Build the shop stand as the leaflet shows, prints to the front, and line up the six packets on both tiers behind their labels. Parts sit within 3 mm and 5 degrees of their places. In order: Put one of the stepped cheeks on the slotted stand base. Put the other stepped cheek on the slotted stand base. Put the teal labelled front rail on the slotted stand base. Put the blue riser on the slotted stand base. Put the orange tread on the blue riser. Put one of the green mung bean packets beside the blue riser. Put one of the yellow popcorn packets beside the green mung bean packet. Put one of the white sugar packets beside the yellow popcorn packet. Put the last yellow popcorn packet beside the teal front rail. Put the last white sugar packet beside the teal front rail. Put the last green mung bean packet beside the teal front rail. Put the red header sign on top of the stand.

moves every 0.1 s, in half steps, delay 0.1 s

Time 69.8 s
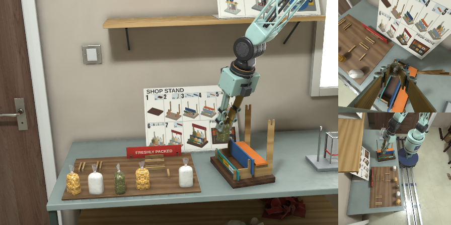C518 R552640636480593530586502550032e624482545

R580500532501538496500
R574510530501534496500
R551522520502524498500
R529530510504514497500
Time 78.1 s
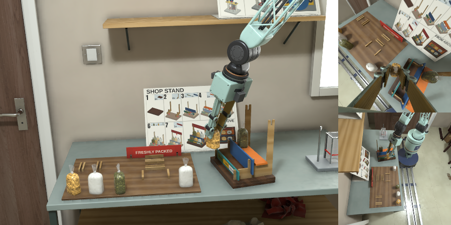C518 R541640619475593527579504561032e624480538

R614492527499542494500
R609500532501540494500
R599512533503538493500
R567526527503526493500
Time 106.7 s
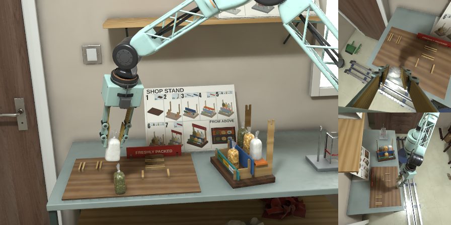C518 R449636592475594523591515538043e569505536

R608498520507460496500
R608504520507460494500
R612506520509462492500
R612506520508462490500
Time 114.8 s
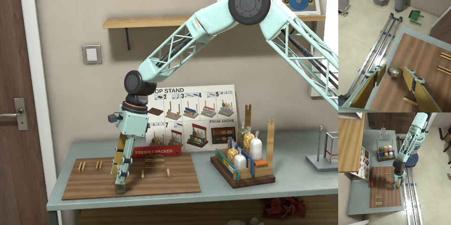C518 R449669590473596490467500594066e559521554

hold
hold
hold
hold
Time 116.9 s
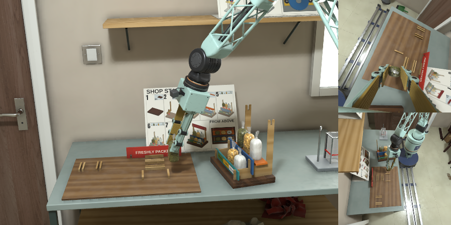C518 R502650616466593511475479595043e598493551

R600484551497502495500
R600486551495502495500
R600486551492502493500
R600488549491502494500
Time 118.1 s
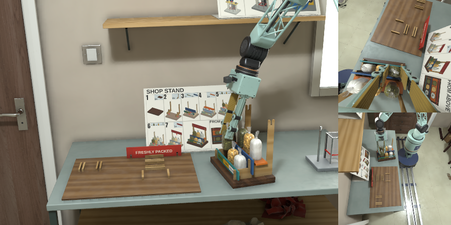C518 R554651640471595493476500597043e623492570

hold
R498500500
hold
hold
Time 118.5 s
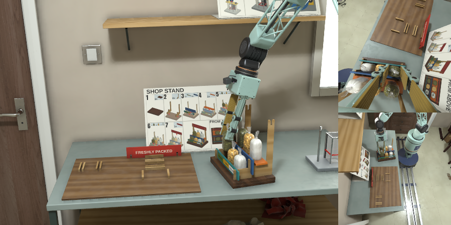C518 R554651641472596493476500597043e623492570

R500524500
R500548498
R498560500
R500550498
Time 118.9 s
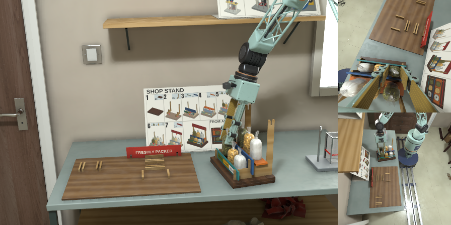C518 R553658641472596493476500597043e621494573

R500536500
R500526500500500500509
R502510500
hold
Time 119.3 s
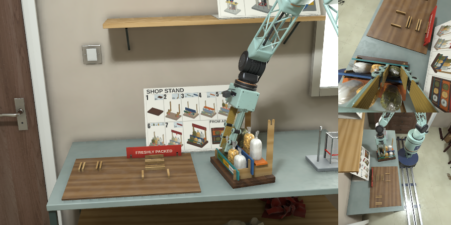C518 R553665641472596493476500597043e618497577

hold
hold
hold
hold
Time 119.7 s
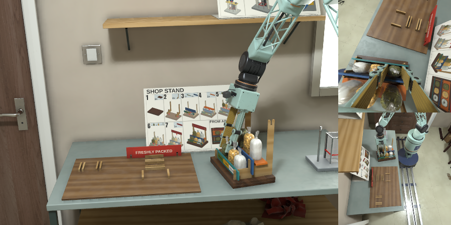C518 R554665641472596493476500597052e618497577

hold
hold
R507478503
R511454504
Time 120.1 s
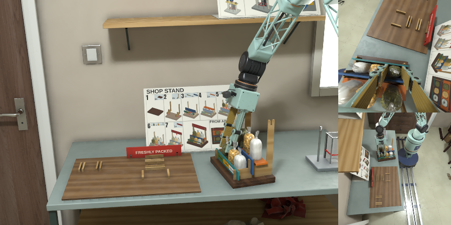C518 R554665640472596493476500597052e618497577

R507434503504502501500
R488436500508504500500
R451446500515506501500
R416462507520508500494
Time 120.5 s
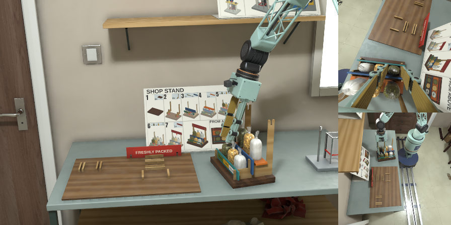C518 R553652641471596497478496598052e622492570

R395482518521510502500
R391496527519510504488
R393506537515510505500
R392510539511508506493
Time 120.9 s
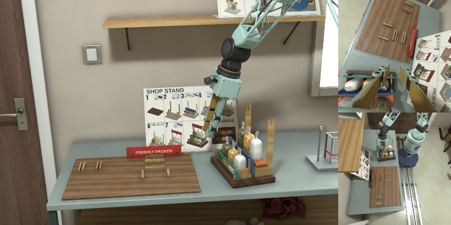C518 R533649645471595512485483597040e614492564

R392514541506506507500
R394516540502506508495
R394518540498506509500
R394518540494504509500
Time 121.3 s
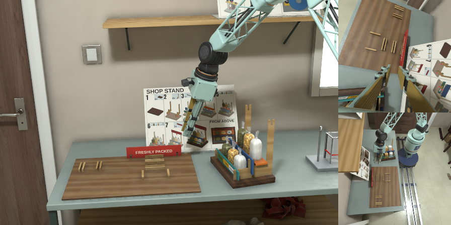C518 R511651654470594515490481598028e601500570

R394522540488504511500
R396528540484504510500
R404536538479502508500
R417544534479500508500
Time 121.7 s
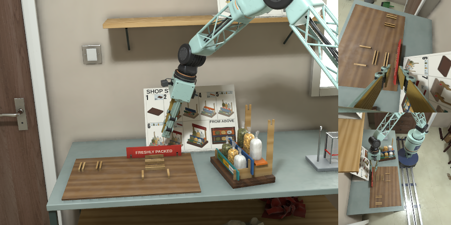C518 R490656662468594507493491599028e588513580

R444546524486500509500
R470542512493500508500
R491524504
R498510502
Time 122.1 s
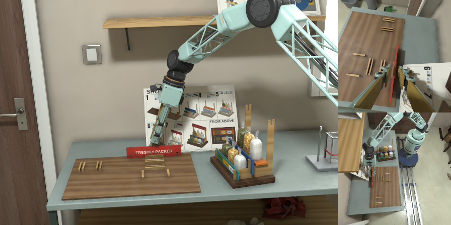C518 R480663666466594498493500600028e579528591

hold
hold
R502530500
R502556500
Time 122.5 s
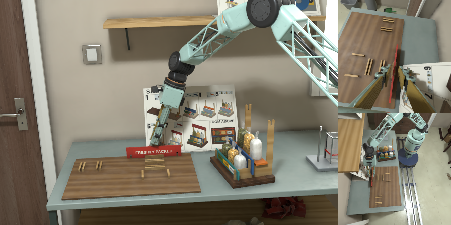C518 R480664666464593498494499600028e580528592

R502564500498500500500
R502542498
R500518500
hold
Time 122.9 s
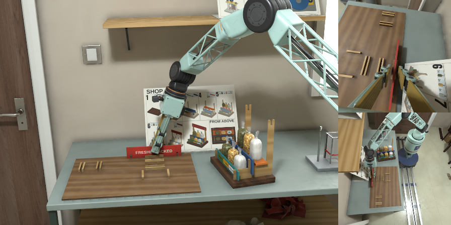C518 R480675666464593497494500600028e578532594

hold
R500498500500500500471
hold
hold
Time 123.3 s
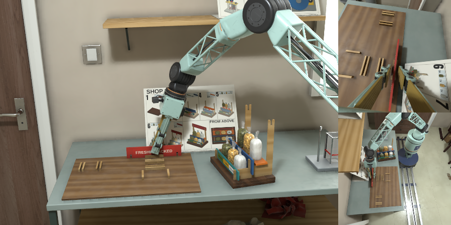C518 R480675666464593497494500600023e577532595

hold
hold
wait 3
R502476500502502500500
R507450496502504500500
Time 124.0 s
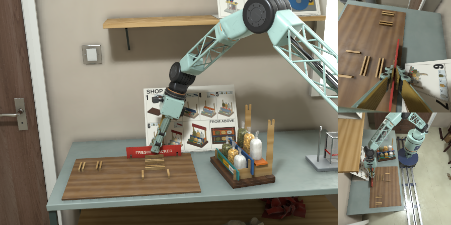C518 R480675666464593497494500600004e577532595

R531424490504512497500
R554422483505520497500
R572424475507528496500
R582432473507534496500
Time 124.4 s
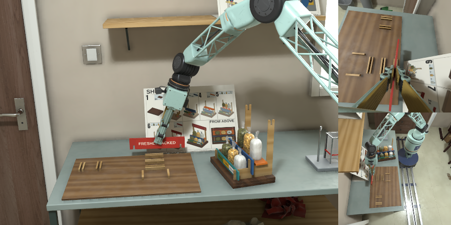C518 R486663664464593503502498600004e584521587

R588440469505536495500
R592442469503536495500
R593444468501536496500
R592446469499534496500
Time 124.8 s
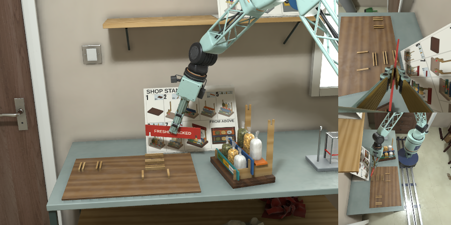C518 R503650658466593516527493596004e597503573

R592446469497534496500
R592446469498536498500
R593446468496536499500
R592448469496536499500
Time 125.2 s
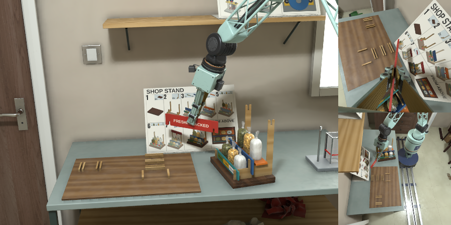C518 R522638651470592525550493587004e611491559

R592448471494536499500
R594448470494536499500
R594446470494534499500
R593446468496534499500
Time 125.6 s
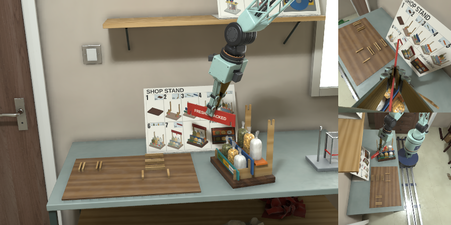C518 R541628644474592529570497571004e625482546

R595448468496536499500
R596448470496538499500
R594452470495538497500
R595456468495538497500
